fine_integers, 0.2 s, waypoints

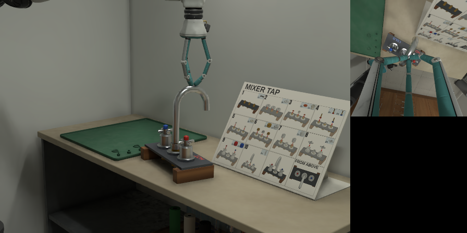R 328 -628 282, 0 0 -100, -69 -72 0, 5, tips 0 -10 199, 9 4 199, -6 4 198. Base. Camera -1253 -1153 571, 91 34 -24, 35 -94 1
32843,-62773,28164,29157,-11669,-50,458,0,-955,19948,871,437,19906,-566,374,19817,0,0,0

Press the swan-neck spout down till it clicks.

32226,-62182,26584,29208,-11589,-115,725,0,-969,19953,790,496,19938,-947,558,19999,1,4,0
